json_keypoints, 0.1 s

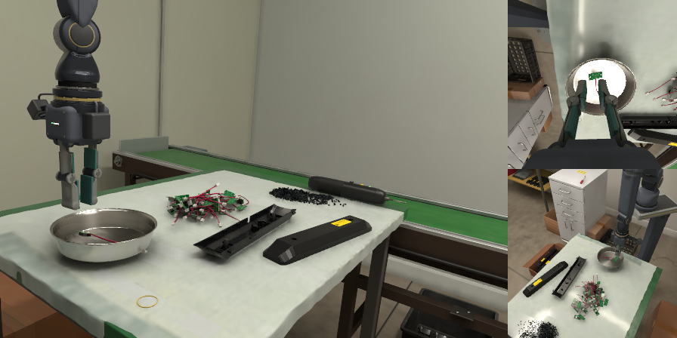R 315 145 82, 0 0 -100, 67 74 0, 19. Camera 407 -451 261, 27 94 -21, 96 -26 8
{"arm": {"points": [315.3, 145.3, 202.1, 302.2, 130.9, 82.1, 328.2, 159.5, 82.1]}}

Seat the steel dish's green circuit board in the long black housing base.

{"arm": {"points": [315.3, 145.4, 200.1, 302.2, 130.9, 80.1, 328.2, 159.5, 80.1]}}
